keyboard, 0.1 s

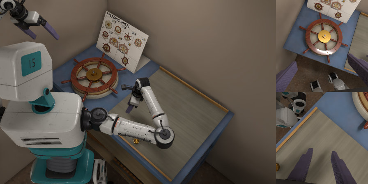R -48 1182 775, -30 95 7, 17 -2 98, 47. L -462 781 935, 25 93 27, 95 -19 -25, 128. Base. Camera 1311, 0 80 60, 100 0 0

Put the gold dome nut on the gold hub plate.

R> d8 f3 s28 q6 j1
